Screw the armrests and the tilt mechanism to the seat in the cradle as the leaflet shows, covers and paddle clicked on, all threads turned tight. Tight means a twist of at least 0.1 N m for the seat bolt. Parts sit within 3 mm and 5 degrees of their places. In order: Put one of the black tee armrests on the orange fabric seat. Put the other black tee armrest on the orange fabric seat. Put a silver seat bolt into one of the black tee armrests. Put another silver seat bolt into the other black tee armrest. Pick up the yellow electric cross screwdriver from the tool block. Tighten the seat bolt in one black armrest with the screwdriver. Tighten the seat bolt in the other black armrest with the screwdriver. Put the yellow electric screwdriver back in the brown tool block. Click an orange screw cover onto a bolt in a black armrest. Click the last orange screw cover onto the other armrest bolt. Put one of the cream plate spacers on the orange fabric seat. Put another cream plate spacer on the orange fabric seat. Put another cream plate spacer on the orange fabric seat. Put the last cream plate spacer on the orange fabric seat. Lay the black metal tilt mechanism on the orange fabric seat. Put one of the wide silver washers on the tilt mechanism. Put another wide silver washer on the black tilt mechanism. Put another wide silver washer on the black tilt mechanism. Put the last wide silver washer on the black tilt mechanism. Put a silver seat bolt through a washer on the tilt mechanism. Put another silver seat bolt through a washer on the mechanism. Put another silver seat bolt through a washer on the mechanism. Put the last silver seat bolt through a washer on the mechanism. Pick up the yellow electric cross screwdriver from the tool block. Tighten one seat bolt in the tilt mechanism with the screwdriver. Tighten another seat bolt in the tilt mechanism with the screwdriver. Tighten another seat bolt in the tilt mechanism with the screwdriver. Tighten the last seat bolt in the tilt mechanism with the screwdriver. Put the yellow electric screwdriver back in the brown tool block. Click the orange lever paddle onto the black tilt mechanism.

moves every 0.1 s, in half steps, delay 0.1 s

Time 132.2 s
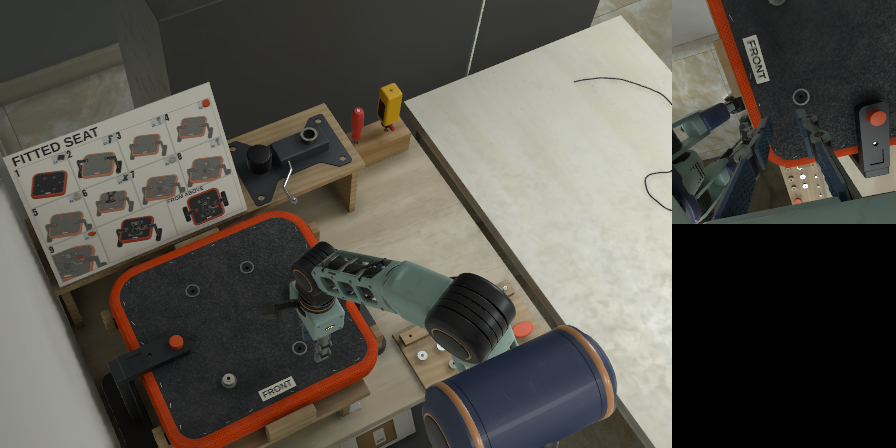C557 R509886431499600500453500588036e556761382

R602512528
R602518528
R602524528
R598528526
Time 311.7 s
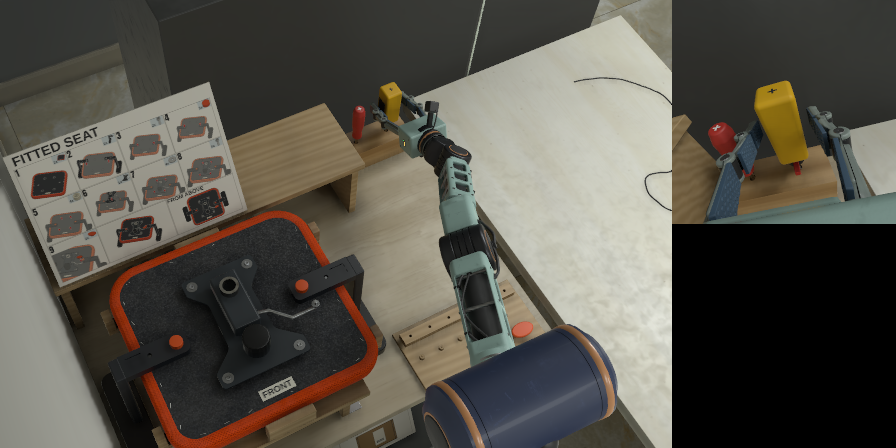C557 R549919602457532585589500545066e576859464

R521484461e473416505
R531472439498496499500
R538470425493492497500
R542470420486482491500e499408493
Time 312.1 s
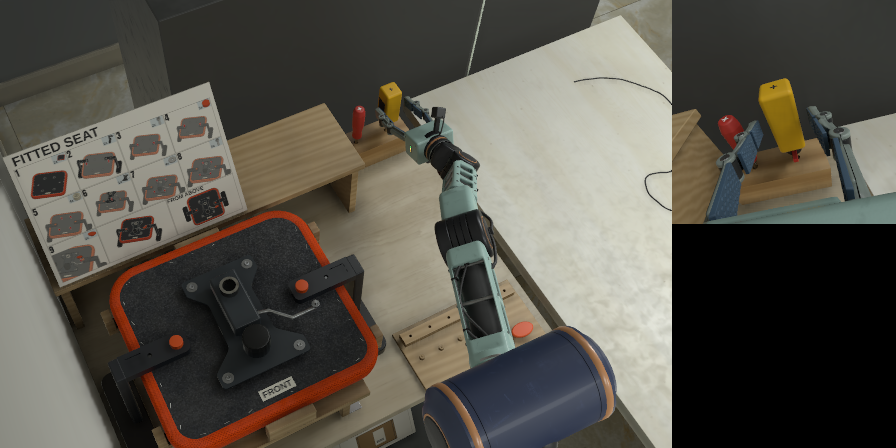C557 R553916594457532584589500546066e572844465

R540482419481474489500
R539494421479470488500
R543500418480468486500
R545504417481468484500
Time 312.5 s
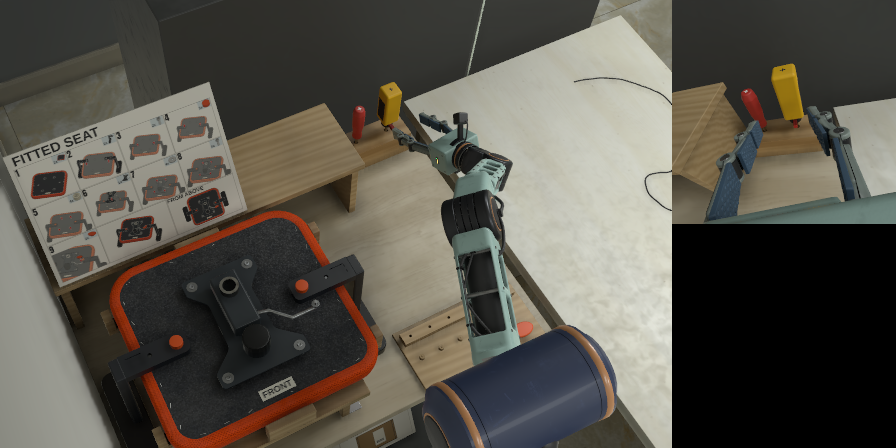C557 R562912577447545572580499560066e573827463

R542508420481468484500e516480494
R543512418482470483500e510488498
R545512419482470483500e510490498
R545512419484468482500e510492498
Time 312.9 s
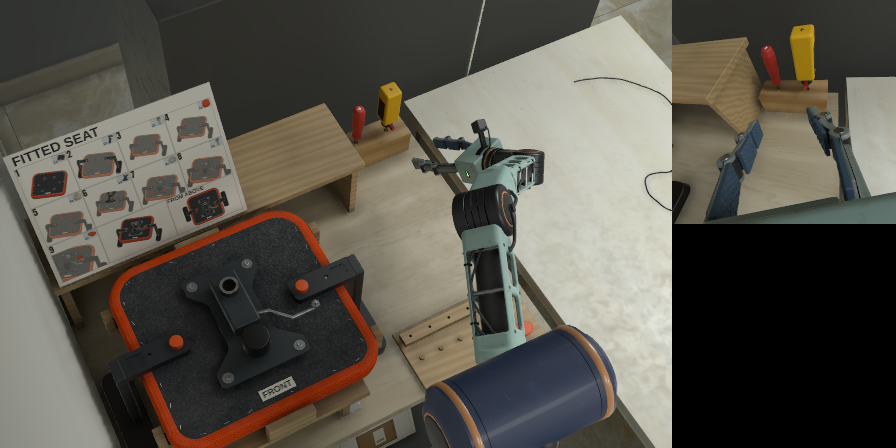C557 R572913560439560552565499576066e577821461

R545514417485468480500
R543516418485470480500
R545516419488470479500
R544518421490468480500e495496497
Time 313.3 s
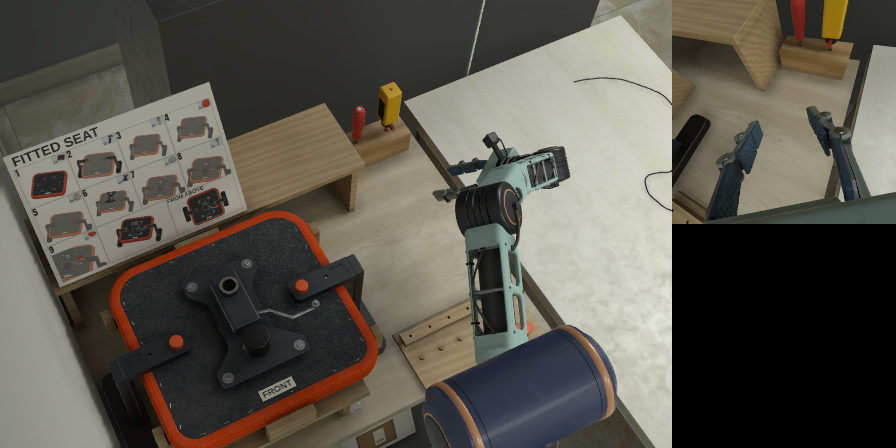C557 R581916542440573532547500589066e578819461

R545520419489468477500e487498499
R544520421491470478500e484496497
R544518421493470477500
R546520422493470477500
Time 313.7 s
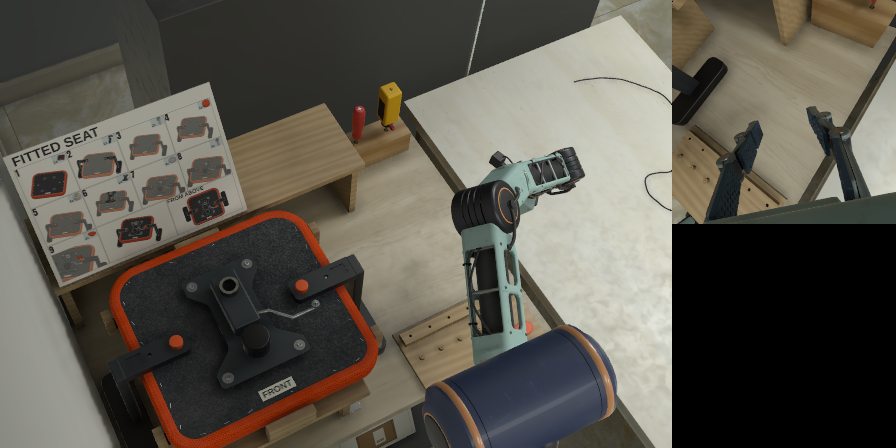C557 R591920525447584514525499597066e576817460

R545522424494470475500
R543522423496468476500e470494493
R544522421498468477500e466496493
R545524424500470476500
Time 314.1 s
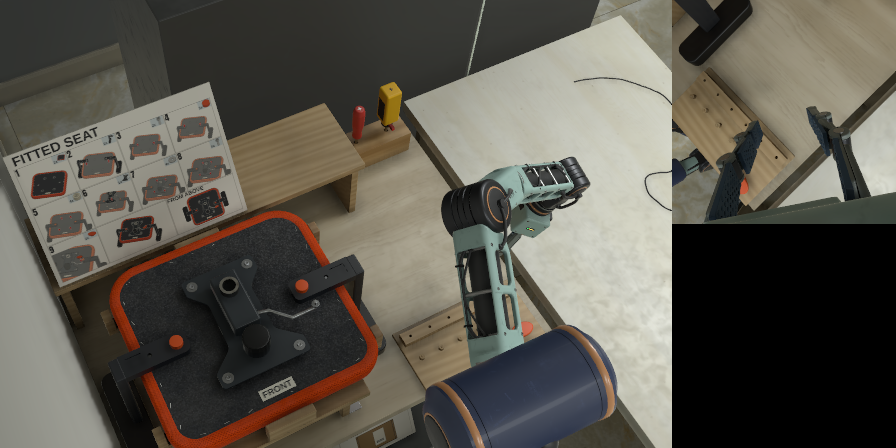C557 R601924508461592502503499600066e571815458

R544526426500470476500
R545528424500470476500
R544530426503470475500e468494489
R543532427505470476500e469496490
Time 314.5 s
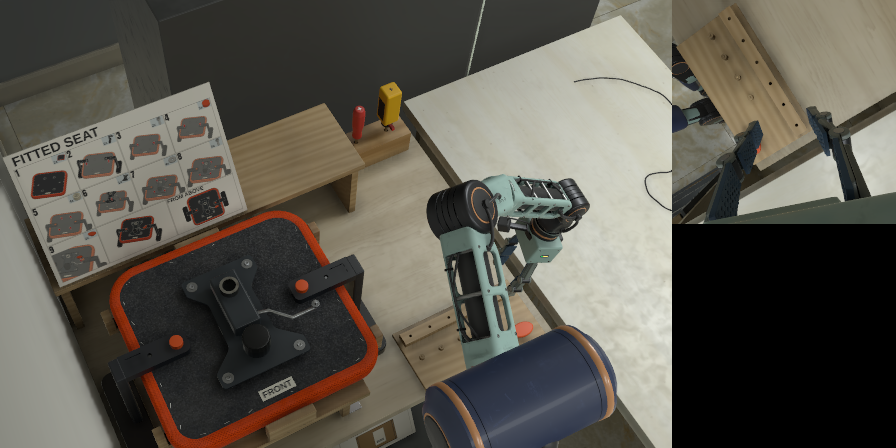C557 R610930491478597496480500598066e565812456

R539536430507472477500e475500493
R534540443505474480500e486502498
R527540457506478483500e493508501
R516536476503486488500e498512504
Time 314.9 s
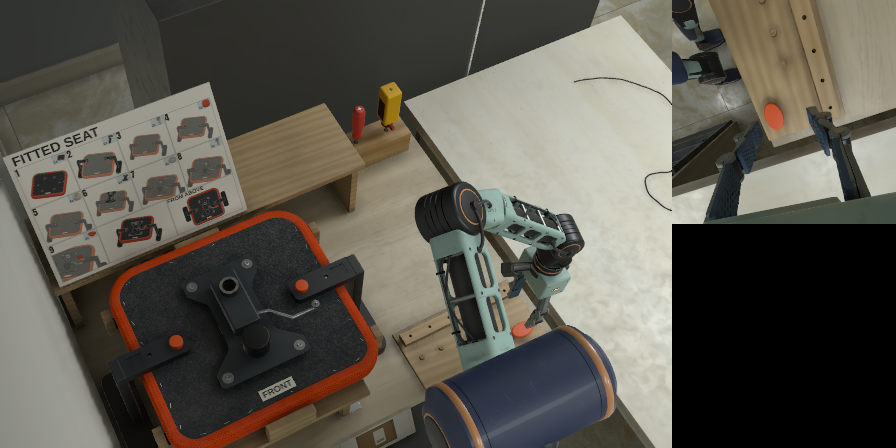C557 R619938476495600498460500591066e560812455

R506530487e499516506
R500518496
hold
hold
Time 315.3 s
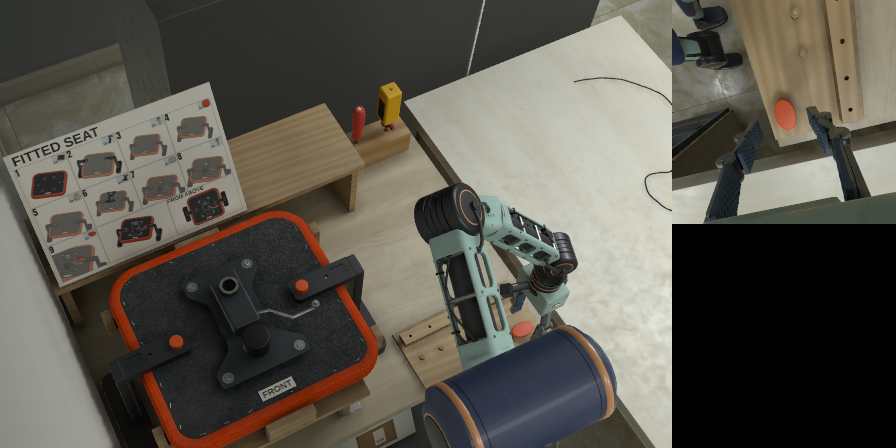C557 R621944472500600499454500589066e560814456

hold
R502518501500500500482
R504536502
R502540501
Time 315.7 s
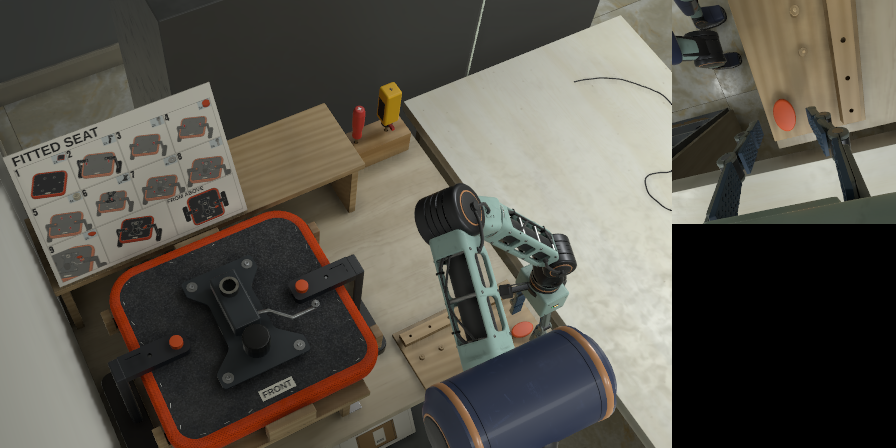C557 R621947473500600499454501589061e561815456

R499532502
R500520500
R500512500
hold
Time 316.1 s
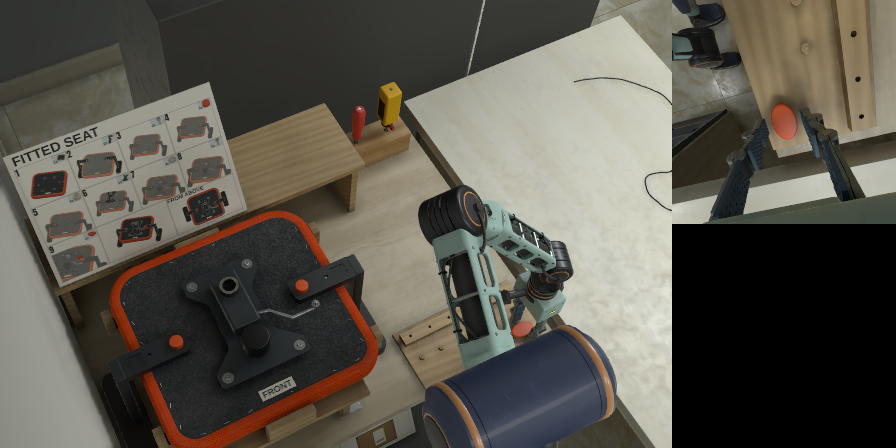C557 R622953473500600499454501589048e563820459

hold
R500500500
hold
R500500500500500500471
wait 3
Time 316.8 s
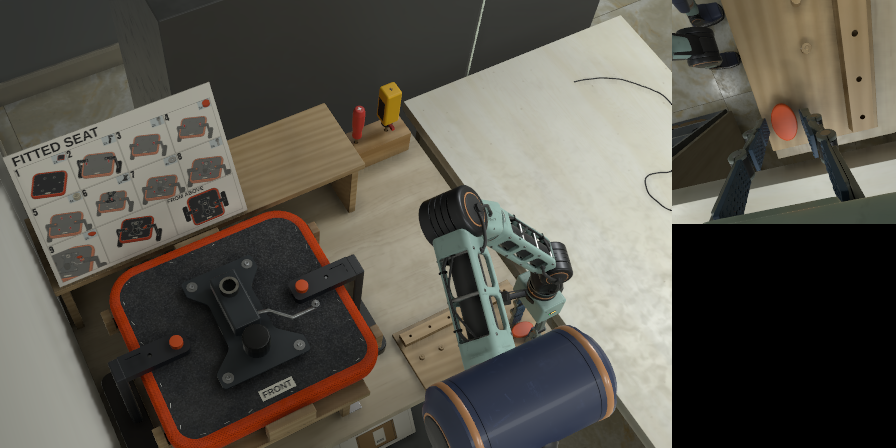C557 R622953473500600499454501589042e563820459

hold
hold
hold
hold
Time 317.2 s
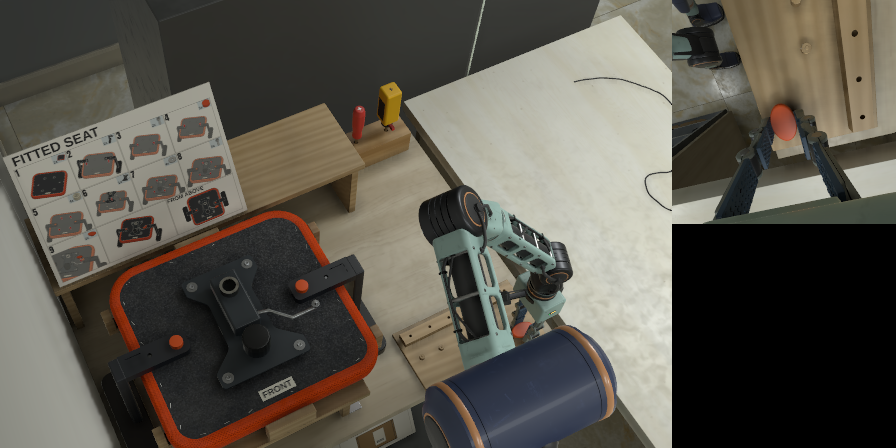C557 R622953473500600499454501589032e563820459

R497484501
R491464500
R475444497e465456475
R459430494e453444463
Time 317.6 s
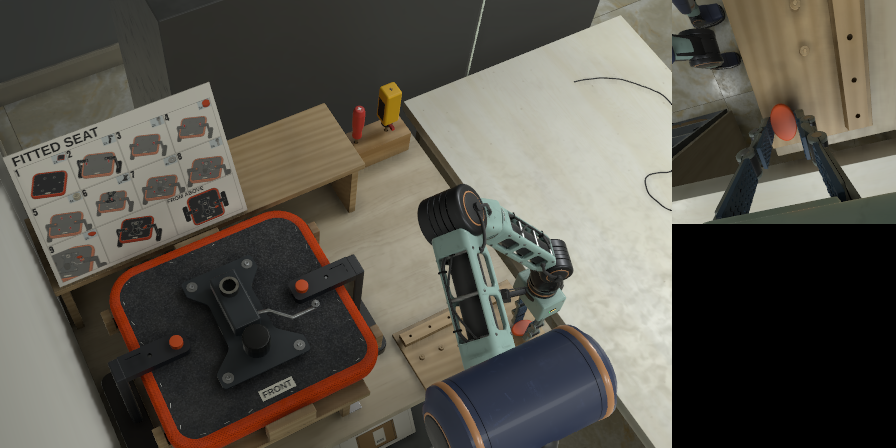C557 R621950473500600500454500589032e562817457

R442426492500500500500e442440450
R429428491
R421430489
R418432490
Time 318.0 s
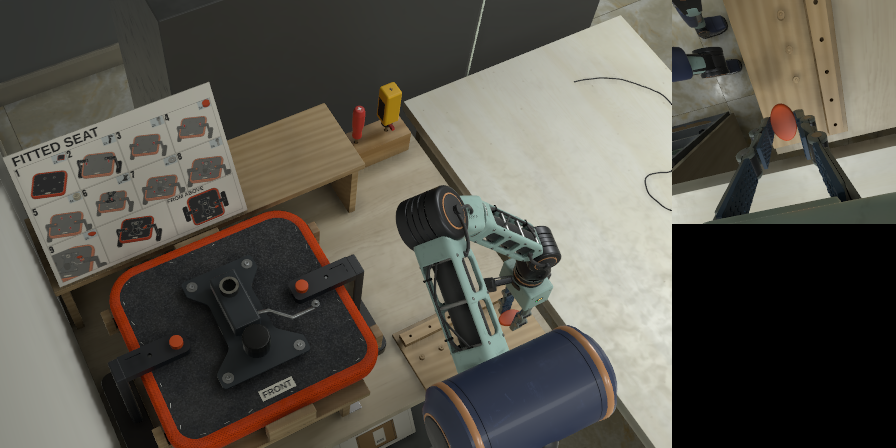C557 R609934471500600501454500589032e550804447

R417436489e438454425
R417440489e442460422
R415440489e448462418
R414440490e452466413
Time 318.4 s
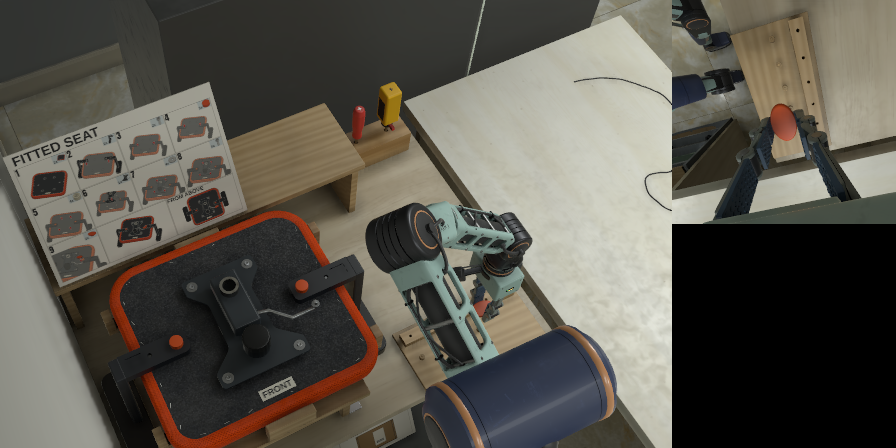C557 R591920468500600500454500589032e537793430

R414440490e459470412
R413442488e464474412
R410444489
R409444491
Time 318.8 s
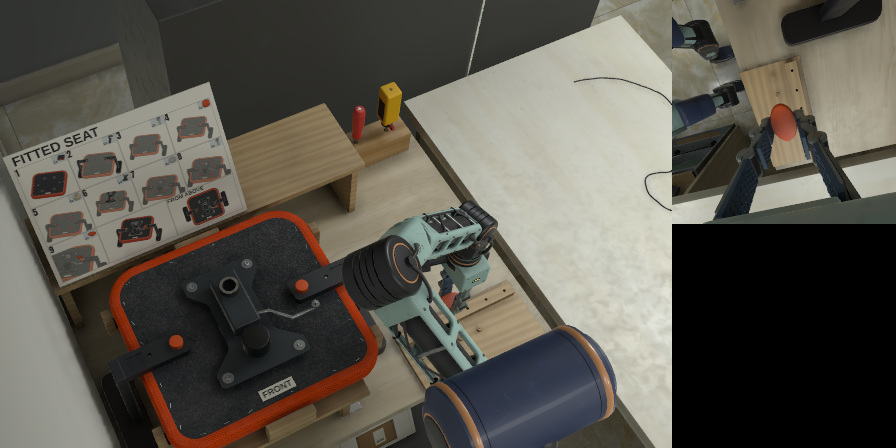C557 R572907466500600500454500589032e528786410

R409444491
R410448489e478496425
R406448489
R408450488
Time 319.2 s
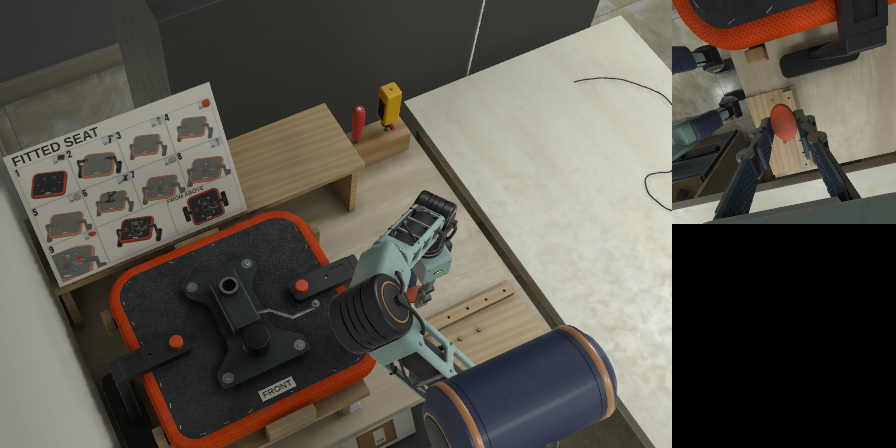C557 R553895463500600500454500589032e523783392

R407450487
R408454488
R406458489e485512457
R408464490
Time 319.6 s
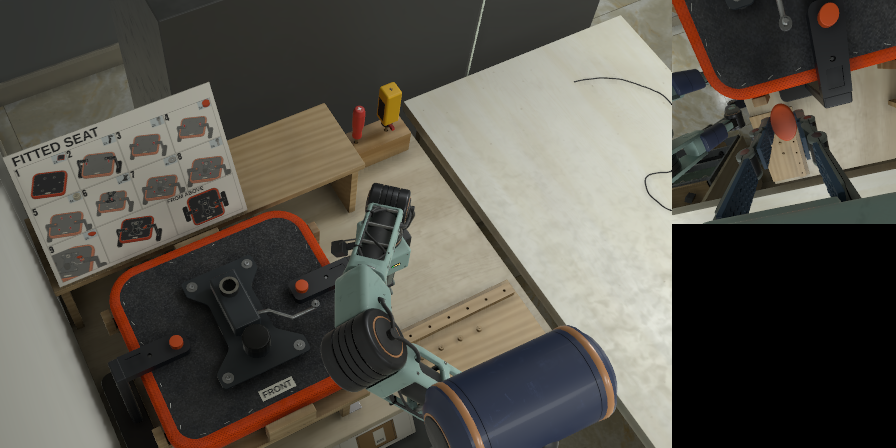C557 R533884460500600500454500589032e521783379

R417478489
R432492490
R458510496
R479520497
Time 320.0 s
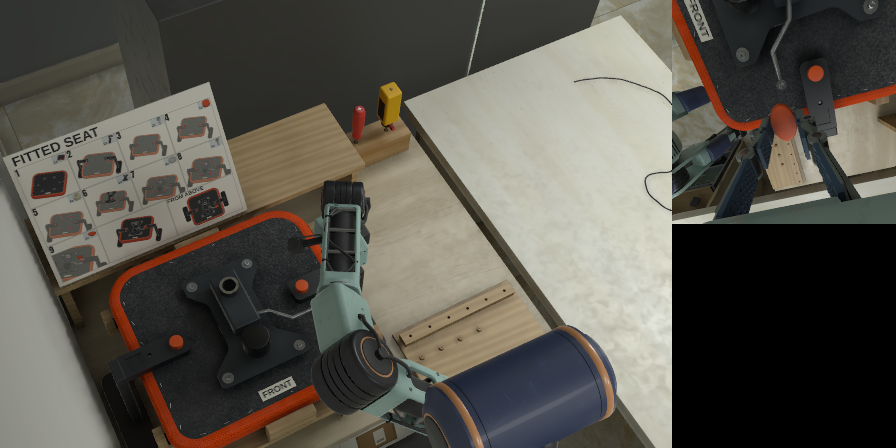C557 R515878457500600500454500589032e518786373

R494516499
hold
hold
hold
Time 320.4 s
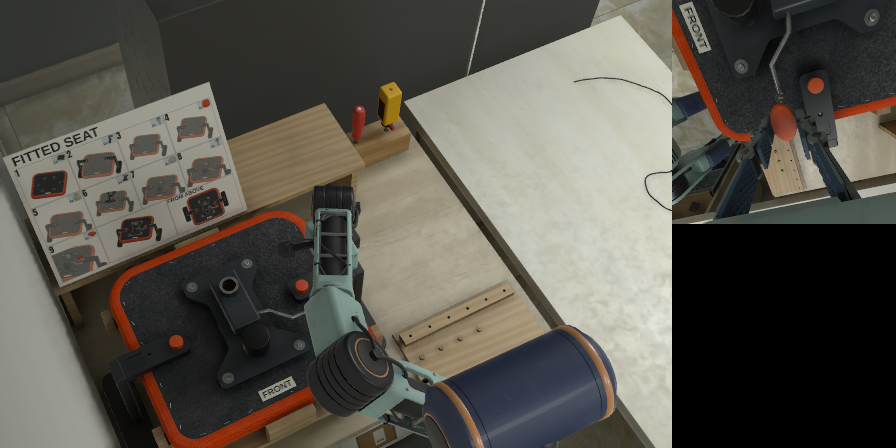C557 R512881457500600500454500589032e517787373

R486502496
R474502490500502500500
R472504489e489514486
R477504492
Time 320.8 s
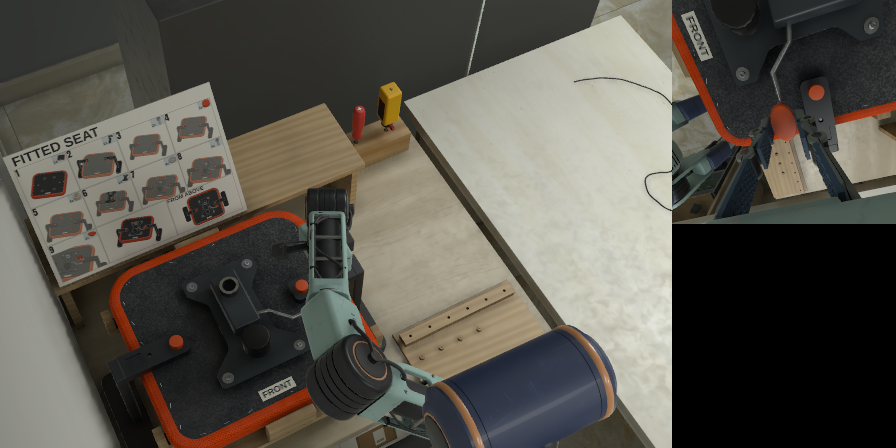C557 R509882456500600500455500589032e516788372

R487504494
R493504497
R498506499
R500510500
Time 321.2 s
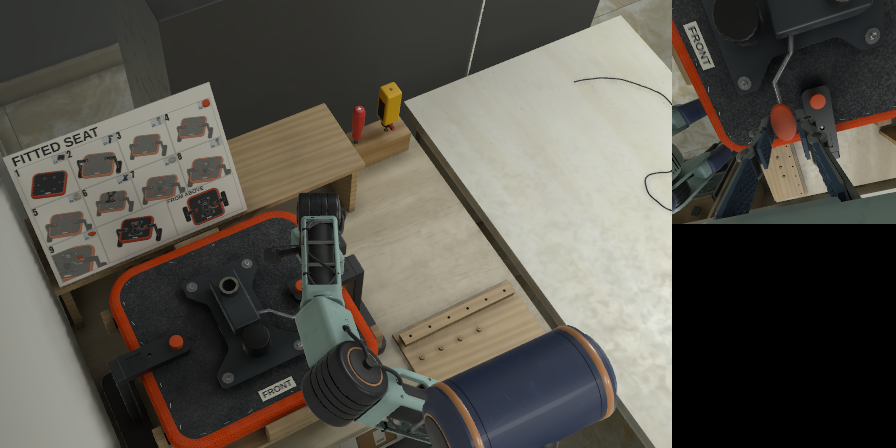C557 R506883455500600500455500589032e515790371

R500510500
R500510500
R500508500
R500508500
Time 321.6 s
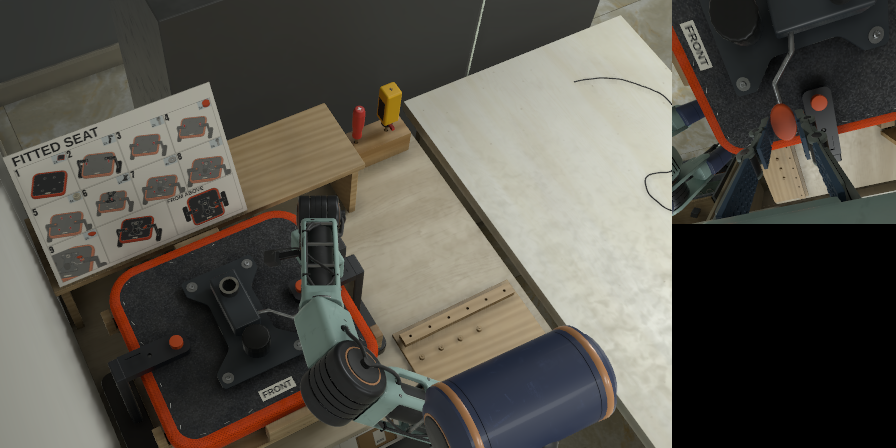C557 R506885454500600500455500589032e514790371

hold
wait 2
R500506500
R500510500
R500514500
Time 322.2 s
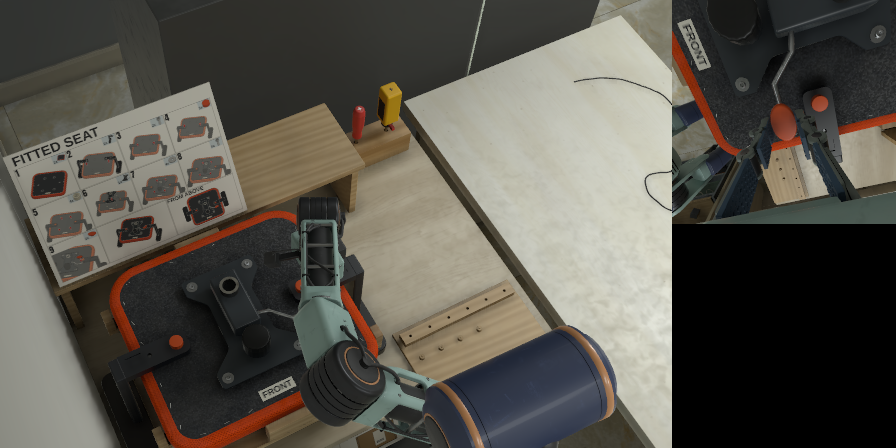C557 R506886454500600500455500589032e514790371

R500518500
R500520500
R499520502
hold
